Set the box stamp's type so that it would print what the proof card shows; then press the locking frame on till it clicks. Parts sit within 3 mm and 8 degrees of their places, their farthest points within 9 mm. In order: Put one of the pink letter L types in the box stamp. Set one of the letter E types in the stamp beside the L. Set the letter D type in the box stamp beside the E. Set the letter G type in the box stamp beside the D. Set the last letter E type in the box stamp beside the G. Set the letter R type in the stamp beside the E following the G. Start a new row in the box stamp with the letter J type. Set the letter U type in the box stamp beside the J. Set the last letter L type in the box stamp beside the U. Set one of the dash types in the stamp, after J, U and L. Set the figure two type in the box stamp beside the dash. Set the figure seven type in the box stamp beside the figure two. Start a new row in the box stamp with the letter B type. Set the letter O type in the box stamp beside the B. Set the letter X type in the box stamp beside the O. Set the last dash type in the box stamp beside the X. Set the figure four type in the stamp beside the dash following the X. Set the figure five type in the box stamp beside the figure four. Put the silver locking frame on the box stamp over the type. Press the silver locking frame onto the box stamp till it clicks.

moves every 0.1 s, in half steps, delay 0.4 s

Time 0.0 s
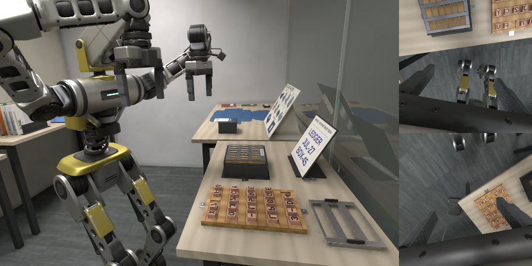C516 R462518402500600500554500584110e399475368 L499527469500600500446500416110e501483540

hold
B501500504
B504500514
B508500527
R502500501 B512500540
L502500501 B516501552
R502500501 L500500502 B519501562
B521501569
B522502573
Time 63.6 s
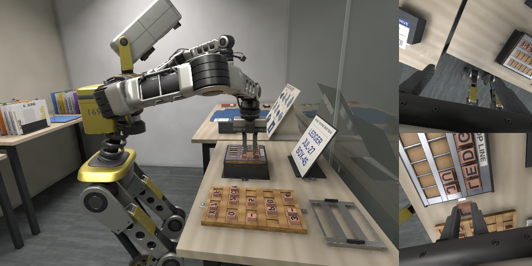C516 R540576452500600499598500480021e505503392 L532528545500600500503500400110e474489584

R501508514
hold
hold
hold
hold
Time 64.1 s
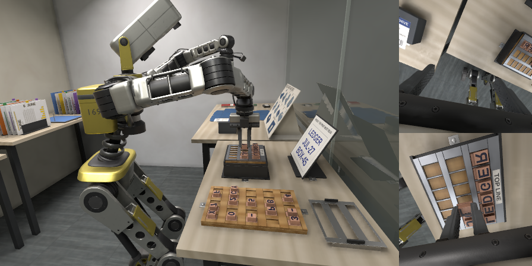C516 R539578471500600500598500480021e510505408 L532528545500600500503500400110e474489584

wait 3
R500512498
R500524498
R500524500
R500518500
R500512500
R500508500
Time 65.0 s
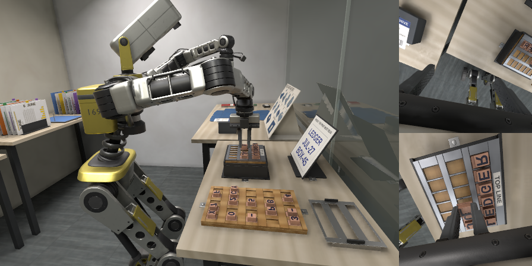C516 R539579472500600500598500480021e510505408 L532528545500600500503500400110e474489584

hold
R500502500500498500512
hold
R502502500500500500500
hold
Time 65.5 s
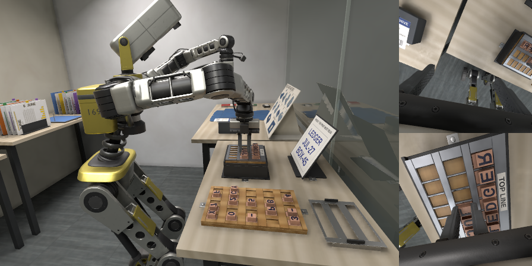C516 R539583472500600500598500480021e510508409 L532528545500600500503500400110e474489584

R500498500
R500488500
R501476496
R503470479
R508470455
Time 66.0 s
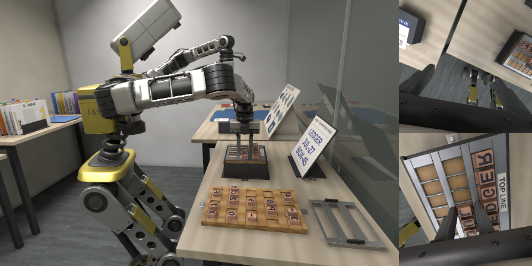C516 R540584471500600500598500480033e510508409 L532528545500600500503500400110e474489584

R516480427
R520494407
R522506399
R522512399e476502434
R522518400e473504436
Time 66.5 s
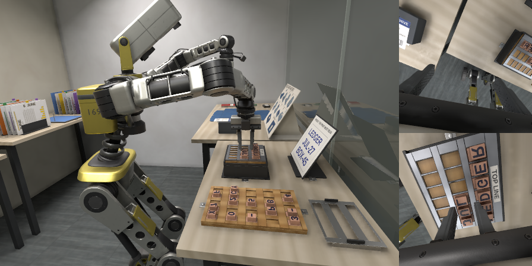C516 R540578467500600500598500480033e509505404 L532528545500600500503500400110e474489584

R523520402e474512442
R520524401e473514447
R520524401
R521524403
R521526403
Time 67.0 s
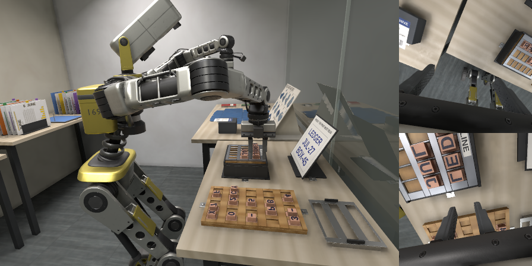C516 R546579440500600500598500480033e503505385 L532528545500600500503500400110e474489584

R522528400
R523526402
R518524410
R517522422
R514516443
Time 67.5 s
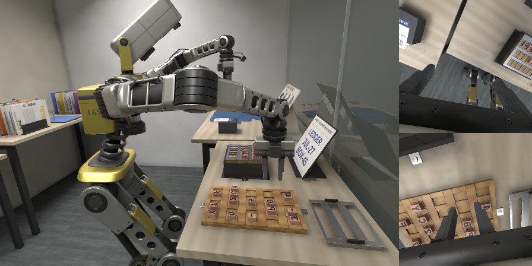C516 R551586414500600500598500480033e496510373 L532528545500600500503500400110e474490584

R508510465
R502506483
hold
hold
hold
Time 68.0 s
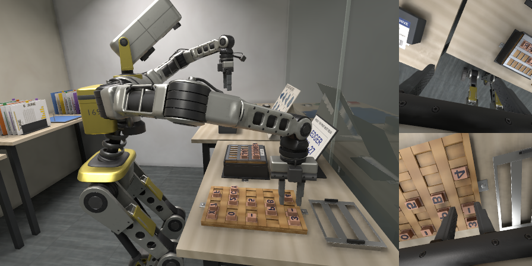C516 R556592392500600500598500480033e492515367 L532528545500600500503500400110e474490584

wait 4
R500514502
R500528502e506506507
R500526500
R500512500
hold
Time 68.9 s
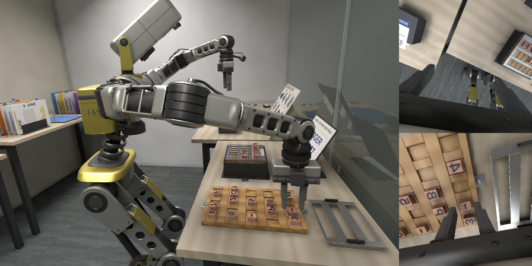C516 R556593389500600500598500480033e492515367 L532528545500600500503500400110e474490584

hold
R500500500500500500467
hold
hold
hold
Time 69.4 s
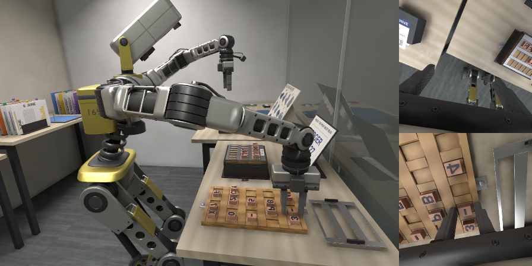C516 R557597390500600500598500480033e493517368 L532528545500600500503500400110e474489584

R500498500
R500486500
R500470502
R499448506
R497430513
R491428539
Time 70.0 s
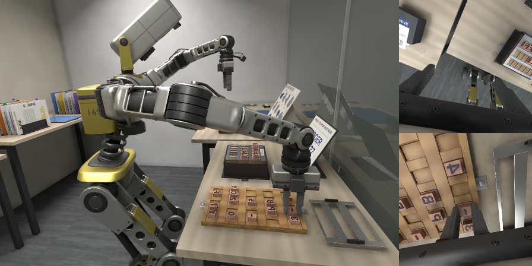C516 R556597390500600500598500480021e493517368 L532528545500600500503500400110e474490584

R487438569
R484456590
R481474597e521476530
R482488601
R482496601
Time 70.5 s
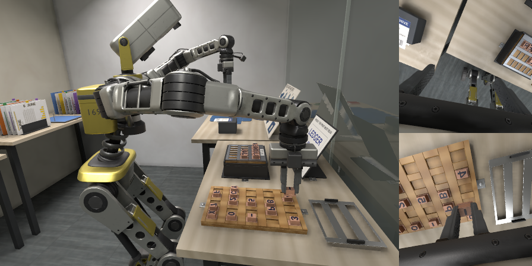C516 R555581396500600500598500480021e491511367 L532528545500600500503500400110e474489584

R481500603
R481500603
R483500603
R480500601e528492559
R480500601e527492566
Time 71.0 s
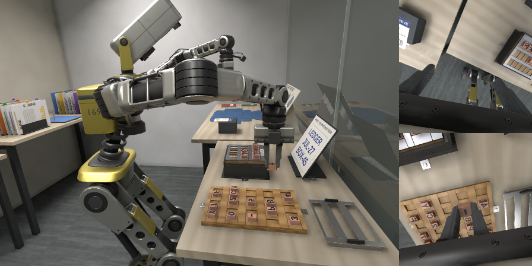C516 R551576422500600499598500480021e497505375 L532528545500600500503500400110e474489584

R481500603e524494568
R481500603
R482500599
R482502592
R484504582
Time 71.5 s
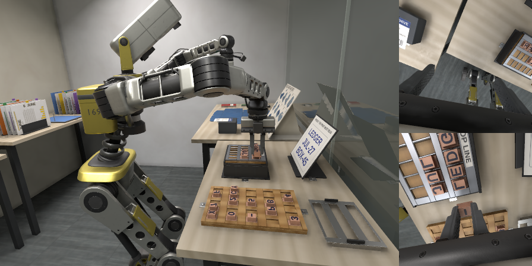C516 R546576450500600500598500480021e505504391 L532528545500600500503500400110e474489584

R489506560
R494510536
R499508515
hold
hold
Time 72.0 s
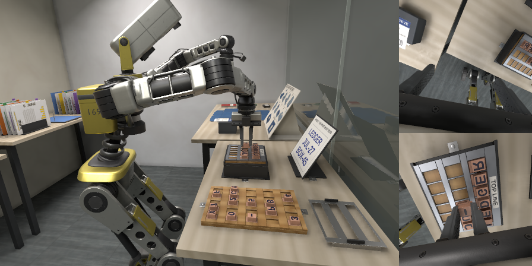C516 R541577475500600499598500480021e510505410 L532528545500600500503500400110e474489584

hold
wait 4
R500512498
R500524498
R500524500
R500518502
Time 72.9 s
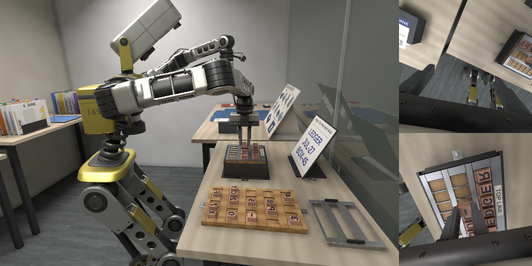C516 R541578478500600500598500480021e510506414 L532528545500600500503500400110e474489584

R500512500
R500508500
R500504500
R500502500500500500512
hold
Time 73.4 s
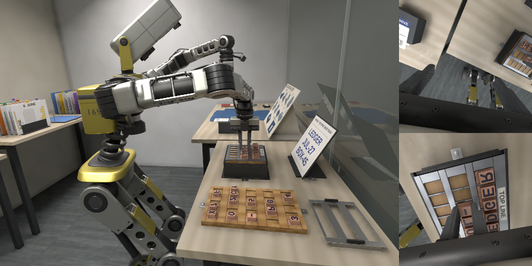C516 R541583478500600500598500480021e511508415 L532528545500600500503500400110e474489584

hold
hold
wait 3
R500488500
R499476496
R493468477
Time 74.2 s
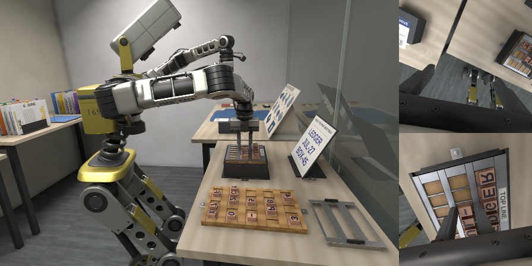C516 R541583478500600500598500480033e511509415 L532528545500600500503500400110e474489584

R485470452
R479480425
R473494408e479482408
R471506400e472486406
R468514399e466494407
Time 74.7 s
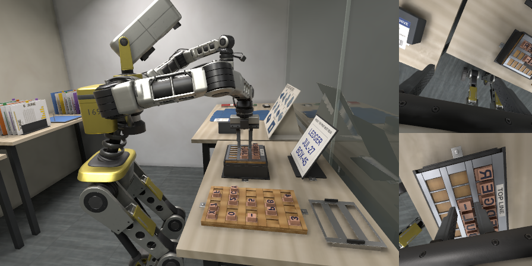C516 R540579476500600500598500480033e510506412 L532528545500600500503500400110e474489584

R468518399e461500411
R469524400
R471528402
R472532404
R472534404
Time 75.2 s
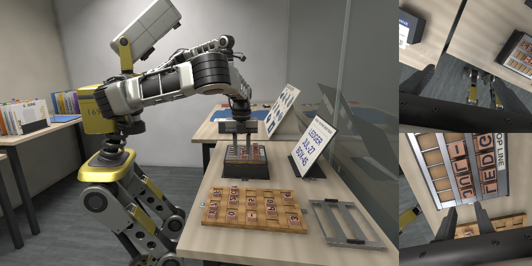C516 R533578452500600500598500480033e504502389 L532528545500600500503500400110e474489584

R472534404
R473532412
R476528421e446512455
R483522442e457508467
R490514463e470514478
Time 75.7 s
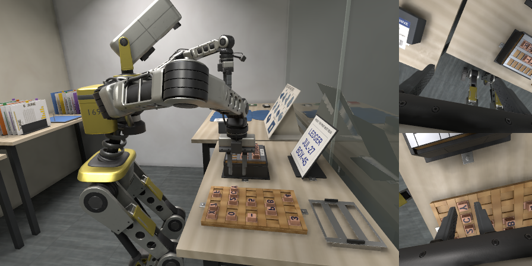C516 R524586425500600500598500480033e490506366 L532528545500600500503500400110e474490584

R494508483
hold
hold
hold
hold
